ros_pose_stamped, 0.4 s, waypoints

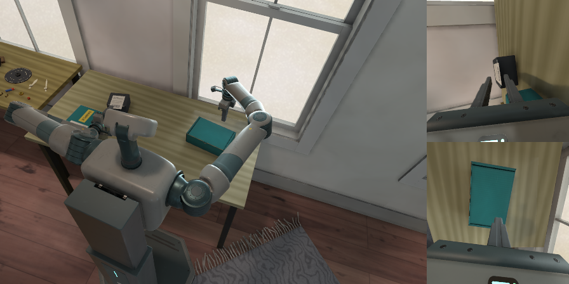R 750 -110 970, 0 -1 -100, 100 -6 0, 0. L 577 542 871, 96 19 -21, -19 -8 -98, 36. Base. Camera -386 -384 2178, 61 17 -77, 39 -92 11
right_pose: {position: {x: 0.7497, y: -0.1100, z: 0.9696}, orientation: {x: 0.727, y: 0.687, z: -0.002, w: 0.002}}
right_gripper: {position: 0.0000}
left_pose: {position: {x: 0.5774, y: 0.5417, z: 0.8705}, orientation: {x: -0.611, y: 0.480, z: -0.408, w: 0.479}}
left_gripper: {position: 0.0362}
base: {forward: 0.0000, left: 0.0000, turn_left: 0.000}

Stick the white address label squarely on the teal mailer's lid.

right_pose: {position: {x: 0.7500, y: -0.1099, z: 0.9694}, orientation: {x: 0.727, y: 0.687, z: -0.003, w: 0.002}}
left_pose: {position: {x: 0.6173, y: 0.5472, z: 0.8622}, orientation: {x: -0.613, y: 0.477, z: -0.406, w: 0.480}}
